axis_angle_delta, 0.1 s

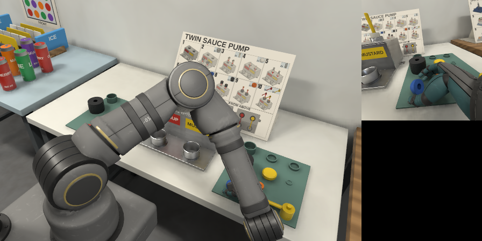R 375 -219 19, 30 73 -62, 93 -37 0, 50, tips 12 8 105, 21 71 106, 5 71 106. Base. Camera -136 -322 616, 70 38 -60, 49 -87 2

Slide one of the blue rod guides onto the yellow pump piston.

position: 0.0 -0.1 0.0; rotation: -0.37 -0.92 0.11 0.1; gripper: 4.7; thumb: 0.0 0.3 0.0; index: -0.1 -0.2 0.0; middle: 0.0 -0.3 0.0
base: 0.0 0.0 0.0
